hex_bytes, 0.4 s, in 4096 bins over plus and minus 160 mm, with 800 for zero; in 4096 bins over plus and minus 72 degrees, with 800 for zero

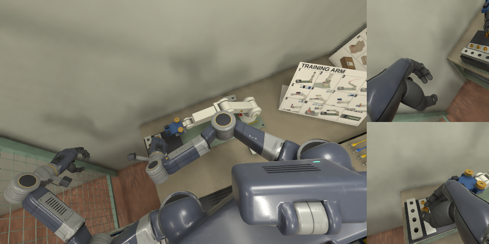R -262 815 231, -50 86 13, 25 0 97, 2, tips 16 35 124, 16 60 125, 7 45 62, -10 43 56, -22 42 51. L -513 703 144, 0 100 0, -10 0 -100, 34, tips 15 -22 124, 24 -71 125, 6 -71 125, -10 -40 66, -21 -39 60. Base. Camera 1065, -12 91 40, 99 13 0

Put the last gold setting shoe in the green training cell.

4E382EB647927EC8C8FFF8008008008008008008008008008008008008008008008037FD7FE800800800A57800800800800800800800800800800800800800800800800800800
